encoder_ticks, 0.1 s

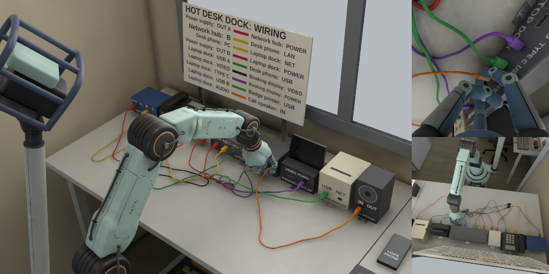R joints 7 18 86 0 42 -4, 619 -75 40, 35 -6 -94, 94 -3 35, 19, tips 0 29 102, 11 3 146, -11 5 146. Torso joints 41. Base. Camera -504 -884 1179, 59 56 -58, 65 -76 -7
2126,2251,3022,2052,2527,2002,19,0,29,102,11,3,146,-11,5,146,41,0,0,2048

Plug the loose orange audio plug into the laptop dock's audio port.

2161,2258,3012,2177,2542,1907,17,0,29,103,-9,2,136,10,4,136,41,0,0,2048
